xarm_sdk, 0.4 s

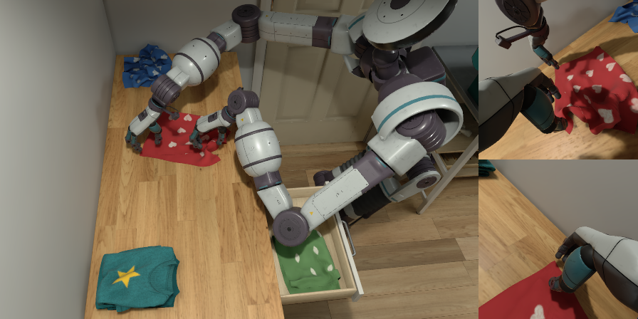R 903 -91 859, -6 -2 -100, 96 28 -6, 52, tips 21 22 153, 30 94 155, 6 95 154. L 666 -61 890, 0 0 -100, -100 1 0, 53, tips 21 -22 154, 30 -95 155, 5 -95 155. Base. Camera 719 898 2019, -11 -60 -79, -99 11 5
right.set_servo_cartesian([903.4, -91.4, 859.2, -176.5, 0.2, 106.5])
right.set_gripper_position(370)
right.move_thumb(21.4, 22.2, 153.4)
right.move_index(29.7, 94.2, 154.9)
right.move_middle(5.8, 94.6, 154.3)
left.set_servo_cartesian([666.4, -61.2, 889.6, 179.8, 0.2, -90.8])
left.set_gripper_position(377)
left.move_thumb(21.1, -21.5, 153.6)
left.move_index(30.2, -94.7, 154.9)
left.move_middle(5.4, -94.7, 154.5)
base.move(0.0, 0.0, 0.0)

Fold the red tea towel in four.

right.set_servo_cartesian([904.5, -81.2, 856.5, -177.9, 0.4, 90.1])
right.set_gripper_position(367)
right.move_thumb(21.6, 22.0, 153.4)
right.move_index(29.7, 94.0, 154.8)
right.move_middle(5.1, 94.5, 154.3)
left.set_servo_cartesian([670.9, -44.8, 875.2, 180.0, 0.2, -88.1])
left.set_gripper_position(376)
left.move_thumb(21.4, -22.3, 153.3)
left.move_index(30.2, -94.7, 154.8)
left.move_middle(5.5, -94.7, 154.5)
base.move(0.1, -0.1, 0.0)
